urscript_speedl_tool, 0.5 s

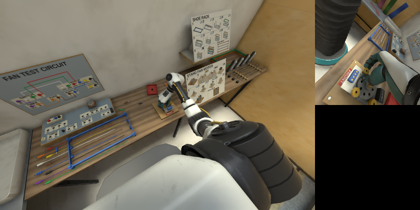R 53 658 452, 0 100 0, -81 0 -58, 23, tips 15 28 125, 23 66 125, 6 66 125, -10 41 65, -21 39 59. Base. Head -29 55. Camera 1553, 0 82 57, 100 0 0

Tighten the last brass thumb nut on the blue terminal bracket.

speedl(in_tool([-0.001, 0.000, 0.001, 0.02, 0.01, 1.17]), a=5)
rq_move(254)
set_thumb([0.002, 0.026, -0.008])
set_index([0.000, -0.013, -0.003])
set_middle([0.000, -0.012, -0.004])
set_ring([0.000, 0.000, -0.005])
set_little([0.000, 0.000, -0.005])
set_base([0.000, 0.000, 0.000])
set_head([0.00, 0.00])
